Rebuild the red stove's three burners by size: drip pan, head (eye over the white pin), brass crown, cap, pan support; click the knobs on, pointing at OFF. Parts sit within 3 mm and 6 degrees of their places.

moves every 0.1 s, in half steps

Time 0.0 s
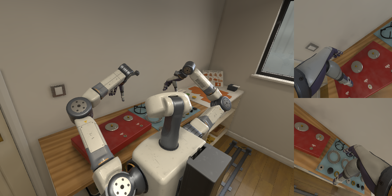C524 R549598497500600500432500573096t515488623i521606624m504606625r487607622l472604602e627602462 L458602471500600500569500427096t515512623i521394624m504394625r487393622l472396602e434582385

hold
B500498504
B500492514
B500484527
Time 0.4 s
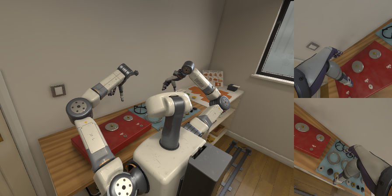C524 R546598498500600500430500571096t515488623i521606624m504606625r487607622l472604602e626602465 L456602470500600500571500429096t515512623i521394624m504394625r487393622l472396602e435582384

B499476540
B498470551
B498464561
B496460568
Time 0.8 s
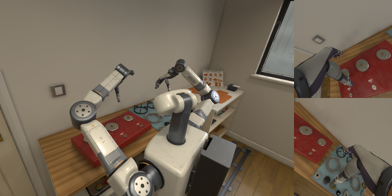C524 R533598507500600500419500559096t515488623i521606624m504606625r487607622l472604602e618602485 L449602465500600500581500442096t515512623i521394624m504394625r487393622l472396602e441582377

B492457573
B490457575
B488458573
B487462569
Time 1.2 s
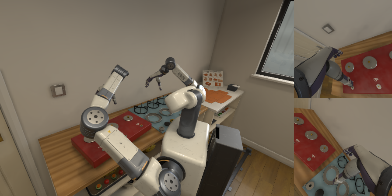C524 R516598514500600500408500539096t515488623i521606624m504606625r487607622l472604602e604602511 L444602453500600500592500461096t515512623i521394624m504394625r487393622l472396602e455582366

B486466563
B486471555
B488477545
B491484533
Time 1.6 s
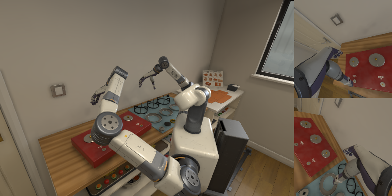C524 R505598514500600500403500524096t515488623i521606624m504606625r487607622l472604602e591602526 L443602443500600500597500476096t515512623i521394624m504394625r487393622l472396602e469582358

B494491520
hold
hold
hold
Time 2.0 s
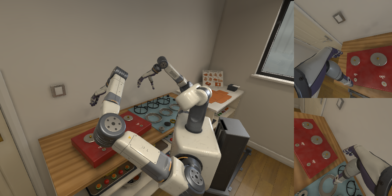C524 R504598513500600500402500522096t515488623i521606624m504606625r487607622l472604602e588602528 L443602441500600500598500478096t515512623i521394624m504394625r487393622l472396602e472582357

hold
hold
hold
hold
hold
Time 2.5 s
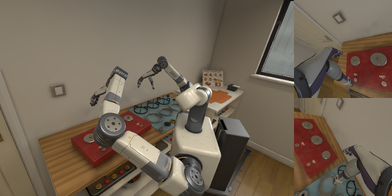C524 R504598513500600500402500522096t515488623i521606624m504606625r487607622l472604602e588602528 L443602441500600500598500478096t515512623i521394624m504394625r487393622l472396602e472582357

R500498500 L500498500
R500488500e500488500 L500488500e500488500
R500472500e500472500 L500472500e500470500
R500456500e500456500 L500456500e500458500
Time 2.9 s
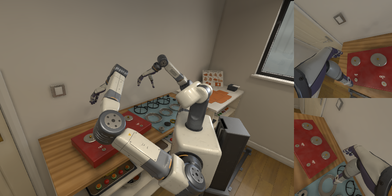C524 R504594513500600500402500522096t515488623i521606624m504606625r487607622l472604602e588599528 L443598441500600500598500478096t515512623i521394624m504394625r487393622l472396602e472579357

R502448499e500448497 L502446499e501452502
R502446499e500446497 L500446500e502452503
R500452500e502452499 L500454500e501454502
R498458501e500458500 L500458500e500458500
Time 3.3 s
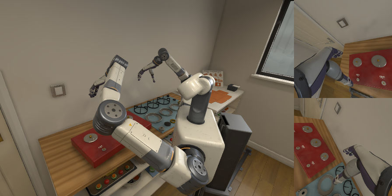C524 R504583513500600500402500522096t515488623i521606624m504606625r487607622l472604602e588588528 L443587441500600500598500478096t515512623i521394624m504394625r487393622l472396602e472569357

R498468501e500468503 L500468500e498462497
R500484500e498484504 L500484500e495476497
hold
hold
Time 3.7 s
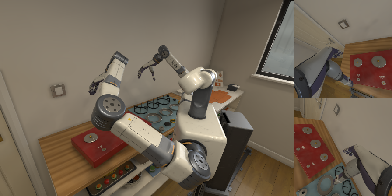C524 R504580513500600500402500522096t515488623i521606624m504606625r487607622l472604602e588584528 L443584441500600500598500478096t515512623i521394624m504394625r487393622l472396602e472564356

L498500501
hold
hold
hold
Ri501500500m501500500r500484501l500495502
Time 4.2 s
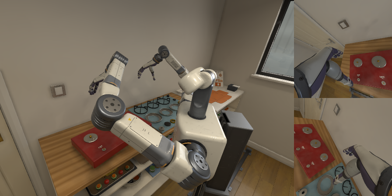C524 R504580513500600500402500522096t515488623i521606624m504606625r487607622l472604602e588584528 L443584441500600500598500478096t515512623i521394624m504394625r487393622l472396602e472564357

Ri502500500r500456492l502471507
Rm502500500r502437465l506442492
Ri502500500r503451448l507441464
Rr503477456l505465455
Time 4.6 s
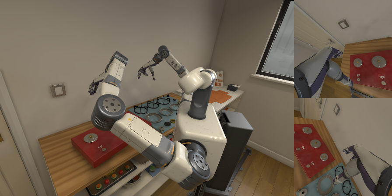C524 R504580513500600500402500522096t515488623i523605624m506606625r489544591l477548596e588584528 L443584441500600500598500478096t515512623i521394624m504394625r487393622l472396602e472564357

Rr501496478l501492466
Rl500500485
Rt500503501i500496501m500496500r500500496l500500494 L499500498
R506504508t500512501i500485501m500488500 L503504485
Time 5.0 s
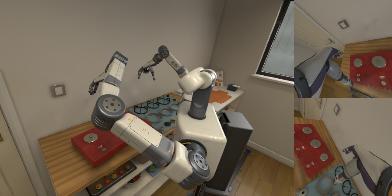C524 R504580513500600500402500522096t515488623i524605625m506606625r490540569l479539561e588584528 L443584441500600500598500478096t515512623i521394624m504394625r487393622l472396602e472564357

R516512520m500488500 L506510465
R530530538t500513500i500489500m500488500 L509518440
R538550551500498500500t500511500i500490500m500488500 L512524422
R541558555t500513500i500488500m500488500 L514524418
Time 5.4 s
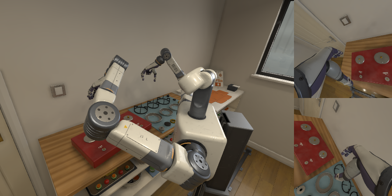C524 R509586520499600500402499521071t515503624i524588626m506590625r490540566l478539560e585599531 L445588429500600500598500478096t515512623i521394624m504394625r487393622l472396602e468567345

R537552550t500514500i500489500m500488500e465606504 L513522426e493512424
R534548547t500512500i500489500m500488500e486578496 L512520432
R538552549t500510500i500488500m500488500e517564489 L513520426
R545556554t500509500i500494500m500489500e533560484 L514524418
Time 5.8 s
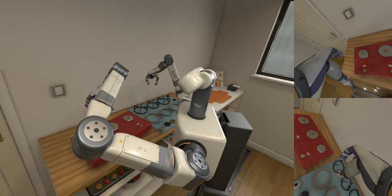C524 R517597531499600499402499521041t515518624i524573626m506575625r490540566l478539560e582619531 L447592414500600500598500478096t515512623i521394624m504394625r487393622l472396602e467570329

R547562560502498499500t500504500i500495500m500495500e535562480 L516526411
R548566564t500503500m500497500e537562476 L515528406
R550570567t500499500e537558473 L514530402
R551568564t501510498i499494498m500494498r500501498l501500499e546544471 L517528402
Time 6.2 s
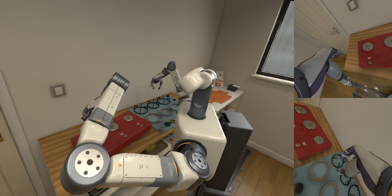C524 R527611544499600500402500520031t515523624i524569626m506569625r490540566l478539560e590632526 L450598394500600501598500478096t515512623i521394624m504394625r487393622l472396602e470576309

R551570564502498499500t500502500i500499500m500499500r500500499l501500500e558532470 L519530401
R551568564t500509498i499496499m500496499r500500499l500500499e563518470 L517530402
R550568567t499497501i500503501m500503501r500500501l500500501e565508469 L516530401
R550568567e555504472 L516528401
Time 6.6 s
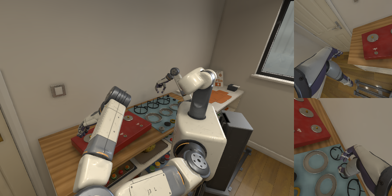C524 R538626558500600500402500519021t515529623i523565625m506566625r490540565l479539559e602637519 L454605373500600501598500478096t515512623i521394624m504394625r487393622l472396602e479584288

R550568567500498500500e535512477 L516530401
R552570566 L516530401
R549570566 L516530404
R549570566 L517528405
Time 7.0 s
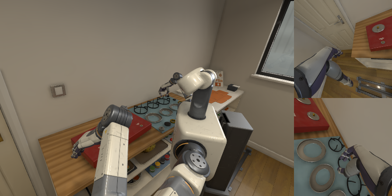C524 R549640572500600499402500518028t515525624i523568626m506568625r490540566l479539560e608640515 L457611352500600500598500478096t515512623i521394624m504394625r487393622l472396602e495593270

R550570567502498499500 L515524419
R550570567 L512518437
R549570568 L506512462
R549570568
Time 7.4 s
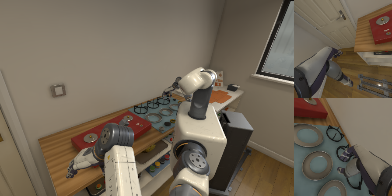C524 R560655586500600499401500517028t515525624i523568626m506569625r490540566l479539560e607640516 L460615338500600500598500478096t515512623i521394624m504394625r487393622l472396602e511599260

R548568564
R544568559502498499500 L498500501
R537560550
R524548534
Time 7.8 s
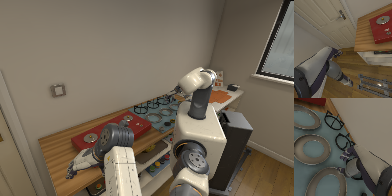C524 R570669598500600499401500516028t515525624i523568626m506569625r490540566l479539560e603636520 L460615338500600500598500478096t515512623i521394624m504394625r487393622l472396602e511599260

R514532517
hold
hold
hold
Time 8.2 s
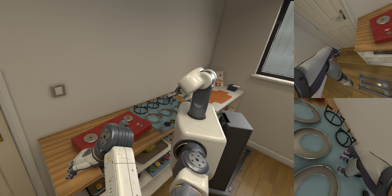C524 R572674601500600500401500516028t515525624i523568626m506569625r490540566l479539560e602635521 L460615338500600500598500478096t515512623i521394624m504394625r487393622l472396602e511599260

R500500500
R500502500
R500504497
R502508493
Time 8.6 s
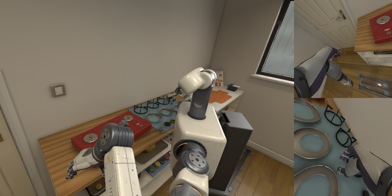C524 R572674600500600500401500516028t515525625i523568626m506569625r490540566l479539560e602635520 L460615338500600500598500478096t515512623i521394624m504394625r487393622l472396602e511599260

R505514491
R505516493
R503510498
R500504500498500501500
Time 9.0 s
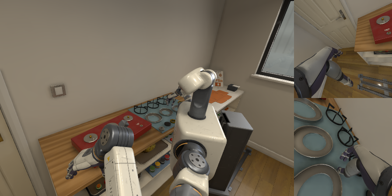C524 R573677599500600500401500516028t515525624i523568626m506569625r490540566l479539560e603638519 L460615338500600500598500478096t515512623i521394624m504394625r487393622l472396602e511599260

hold
hold
R505490493e513496494
R509482485
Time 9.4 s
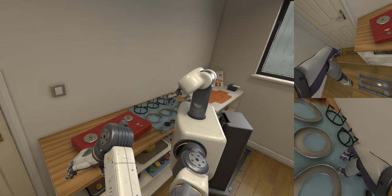C524 R573675598500600499401500516028t515525624i523568626m506569625r490540566l479539560e603637519 L460615338500600500598500478096t515512623i521394624m504394625r487393622l472396602e511599260

R517480474 L502500499
R524484466
R522496473
R512510483500500500500
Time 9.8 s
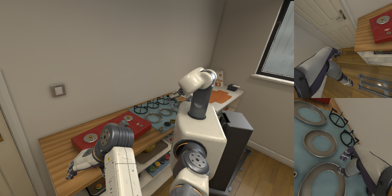C524 R577673592500600500401500516028t515525624i523568626m506569625r490540566l479539560e609640514 L460615338500600500598500478096t515512623i521394624m504394625r487393622l472396602e511599260

hold
hold
hold
R500500500
R500504500t500506500i500494500m500495500
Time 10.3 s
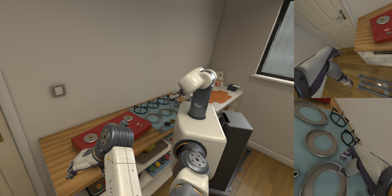C524 R577674592500600500401500516028t515525625i523568626m506569625r490540566l479539560e610641513 L460615338500600500598500478096t515512623i521394624m504394625r487393622l472396602e511599260

R500520500
R500536500t500506500i500494500m500495500
R500536500t500505500i500494500m500495500
R500526500t500505500i500494500m500495500
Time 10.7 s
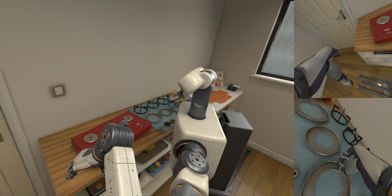C524 R577680592500600500401500516015t515532625i523561626m506563625r490540566l479539560e609643513 L460615338500600500598500478096t515512623i521394624m504394625r487393622l472396602e511599260

R500514500t500505500i500494500m500495500
Rt500505500i500494500m500495500
Rt500505500i500494500m500495500
Rt500505500i500494500m500495500
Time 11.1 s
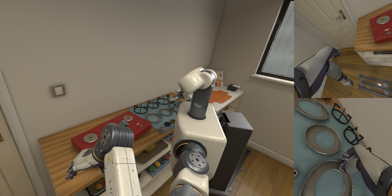C524 R577681592500600500401500516004t515537625i524555626m506556626r490540566l479539560e609644512 L460615338500600500598500478096t515512623i521394624m504394625r487393622l472396602e511599260

R500502500t500506500i500498499m500495500
Rt501511496i498492497m500495497r500500499l500500499
Rt505534482i495481491m499485491r500500497l500500498
Rt509550462i492470483m498476482l501500497
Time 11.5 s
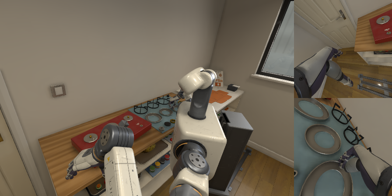C524 R577682592500600500401500516000t515541624i524553626m506553625r490540565l479539559e609644512 L460615338500600500598500478096t515512623i521394624m504394625r487393622l472396602e511599260

Rt511552455i491468480m497473480r500500497
Rt511552456i490467480m497472480r500500497l501501497
hold
Rr500500497l500500498e493506501
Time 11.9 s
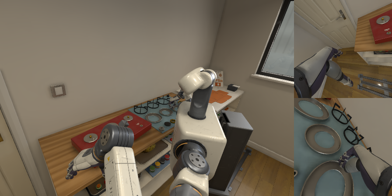C524 R577682592500600500401500516000t515542624i524552626m506553624r491540562l479540556e609644512 L460615338500600500598500478096t515512623i521394624m504394625r487393622l472396602e511599260

Rm497473480r500500497l500500498e486514501
Re480516500
R500486500r499501497l500501498
R497464500
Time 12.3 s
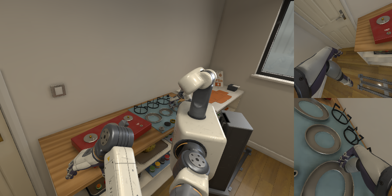C524 R577681592500600500401500516000t515542624i524552626m506553624r490540559l479540553e606646512 L460615338500600500598500478096t515512623i521394624m504394625r487393622l472396602e511599260

R491434495
R480412485500504500500r500501498l500501498
R464408470499508498500
R443420453499512498500
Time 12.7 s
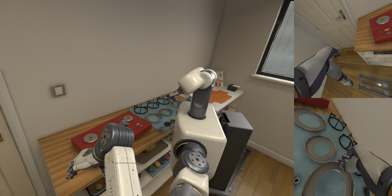C524 R573665589500600500402500519000t515542624i524552626m506553624r490542556l478541551e607644513 L460615338500600500598500478096t515512623i521394624m504394625r487393622l472396602e511599260

R426446441500516500500r500502499
R415472432500518500500
R411488430497518500500
R410494428497518500500
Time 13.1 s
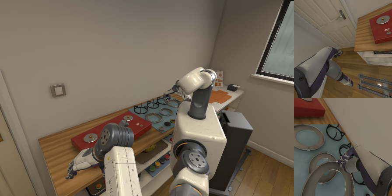C524 R556657575501600500405501531000t515542624i524552626m506553624r490543556l478541551e607652508 L460615338500600500598500478096t515512623i521394624m504394625r487393622l472396602e511599260

R407496428498518501500
R410496428498518501500
R410496428498518501500
R411494430500518500500
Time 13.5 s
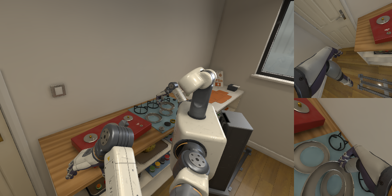C524 R537656560500600499410501543000t515542624i524552626m506553624r490543556l478541551e604657506 L460615338500600500598500478096t515512623i521394624m504394625r487393622l472396602e511599260

R409496427499518498500
R410496428497518500500
R409494429498520501500
R410494428498520501500
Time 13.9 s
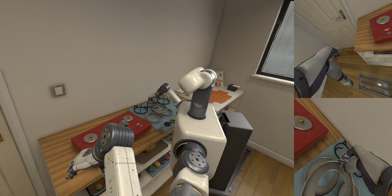C524 R517655545501600499417501555000t515542624i524552626m506553624r490543556l478541551e598656509 L460615338500600500598500478096t515512623i521394624m504394625r487393622l472396602e511599260

R411496430498518501500
R410496428497518500500
R407494428499518498500
R407494428500518500500e423450551
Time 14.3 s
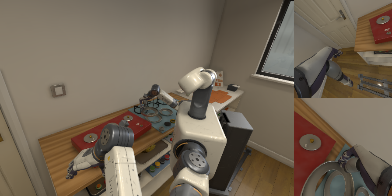C524 R498654530501600499425501566000t515542624i524552626m506553624r490543556l478541551e587648519 L460615338500600500598500478096t515512623i521394624m504394625r487393622l472396602e511599260

R415496432498518501500e413458538
R420498434497518500500e401478522
R421498435497518500500
R414496433497516500500e375506489
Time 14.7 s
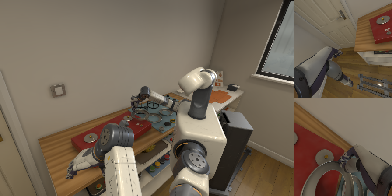C524 R481654516501600498435502576000t515542624i524552626m506553624r490543556l478541551e566643524 L460615338500600500598500478096t515512623i521394624m504394625r487393622l472396602e511599260

R409496427497516500500e372494484
R409494427500518500500e374480479
R409494427500518500500e379472473
R410494428500518500500e384468466
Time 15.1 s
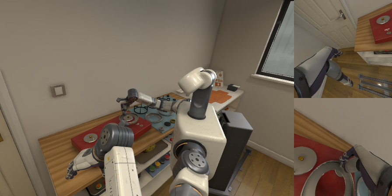C524 R461653501501600498445502583000t515542624i524552626m506553624r490543556l478541551e539640520 L460615338500600500598500478096t515512623i521394624m504394625r487393622l472396602e511599260

R410494428498518501500e391458461
R409494427497518500500e394448456
R410494428499518498500e401448448
R411496425500518500500e402452434
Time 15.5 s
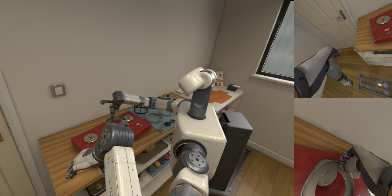C524 R442652486501600497457503590000t515542624i524552626m506553624r490543556l478541551e516630510 L460615338500600500598500478096t515512623i521394624m504394625r487393622l472396602e511599260

R412496427500516500500e413454429
R412496427498516501500e415442422
R413496431498518501500e423440415
R420500438498518501500e434456410
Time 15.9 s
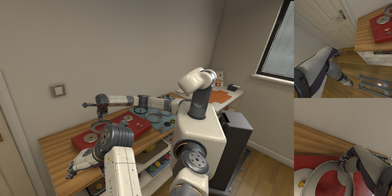C524 R423651471501600497469503595000t515542624i524552626m506553624r490543556l478541551e498619494 L460615338500600500598500478096t515512623i521394624m504394625r487393622l472396602e511599260

R434508445498514501500
R452520462500510500500
R470526478
R487526490498502501500
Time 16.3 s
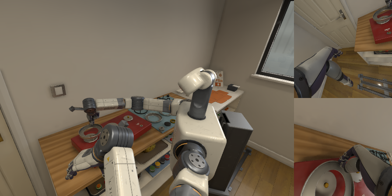C524 R412655462501600497477503597000t515542624i524552626m506553624r490543556l478541551e490616478 L460615338500600500598500478096t515512623i521394624m504394625r487393622l472396602e511599260

R498524497
R500520500
R501514502
hold
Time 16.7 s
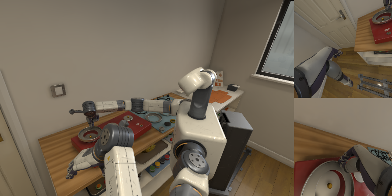C524 R411659462500600497477503597000t515542624i524552626m506553624r490543556l478541551e490619478 L460615338500600500598500478096t515512623i521394624m504394625r487393622l472396602e511599260

R500502500
hold
R500500500499500498500
hold
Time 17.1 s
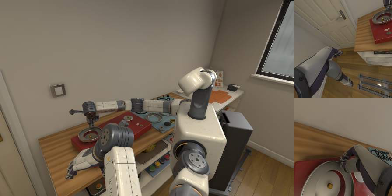C524 R411660462500600497477503597000t515542624i524552626m506553624r490543556l478541551e490619478 L460615338500600500598500478096t515512623i521394624m504394625r487393622l472396602e511599260

Rt510551457i489467479m497473481
R500500497503500500500
R499502496510500503500
R499506496511500504500
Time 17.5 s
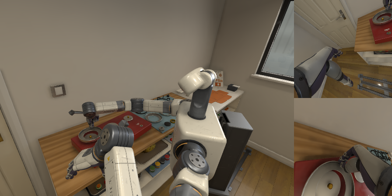C524 R411660462500600500477500597000t515542624i524551626m506553625r490543556l478541551e490619477 L460615338500600500598500478096t515512623i521394624m504394625r487393622l472396602e511599260

R499512498507500502500
R500518500
R500520500
R500520500
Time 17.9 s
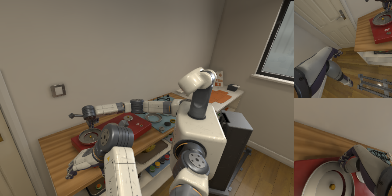C524 R411663462499600503477497597000t515542624i524551626m506553625r490543556l478541551e490621476 L460615338500600500598500478096t515512623i521394624m504394625r487393622l472396602e511599260

R500518500
R500514500
R501508502
hold
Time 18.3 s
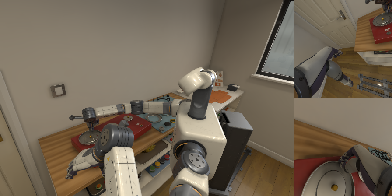C524 R411666462499600503477497597000t515542624i524551626m506553625r490543556l478541551e490623476 L460615338500600500598500478096t515512623i521394624m504394625r487393622l472396602e511599260

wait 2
R500500500t505536479i493479490m498483490
Rt501507498i499496499m500497499
Rt500498500i500502500m500502500
R500496500t500497500i500504500m500504500
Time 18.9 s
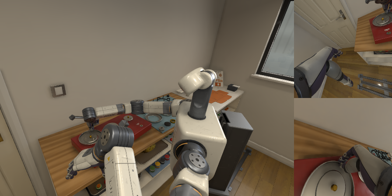C524 R411666462499600503477497597000t515540624i525552626m507554625r490543556l478541551e490622476 L460615338500600500598500478096t515512623i521394624m504394625r487393622l472396602e511599260

R505482503t500493499i500508499m500508499r500499501l500499501
R513466513500498500500t500484499i501520498m500516500r500499502l501498503
R536460533500492500500i499520497m500512500r500498506l501498505e524486563
R561464554500488500500t500491501i499511499r500499504e544494595
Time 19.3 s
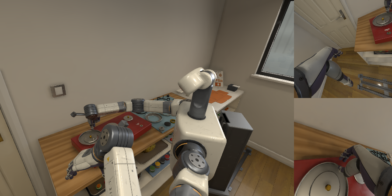C524 R414660464499600503475497597026t515526624i525567625m507567625r490542558l479540553e492621482 L460615337500600500598500478096t515512623i521394624m504394625r487393622l472396602e511599260

R577478572499486498500t500498501i499501501r500497504e560502608
R579492575499486498500t500501501r500499505l500500502e569506604
R581498574499484498500t500502500
R581498574499484498500t500501500l500500502
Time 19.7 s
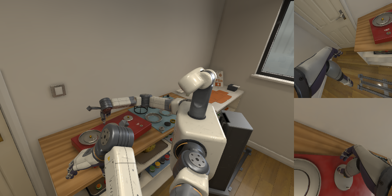C524 R431657480498600502465497594029t515525624i524569626m507569625r490540564l479539557e507621504 L460615338500600500598500478096t515512623i521394624m504394625r487393622l472396602e511599260

R582500575500484497500r500500502l500500502
R582500575500486497500
R582500575499486498500l500500502
R581500574499484498500e610484566
